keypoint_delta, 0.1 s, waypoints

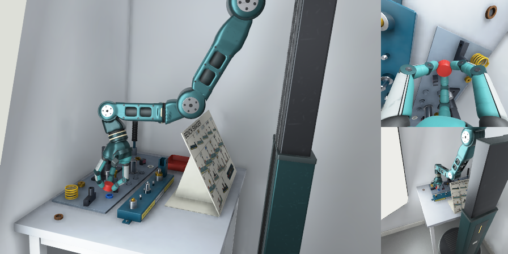R -236 493 1073, -24 97 2, -88 -23 41, 28, tips 0 -23 152, 19 11 152, -18 11 152. Base. Camera 563, 2 25 97, 100 -8 0

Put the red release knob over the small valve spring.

R518501489480497512500500471t500515493i481489490m519487489 B500500500
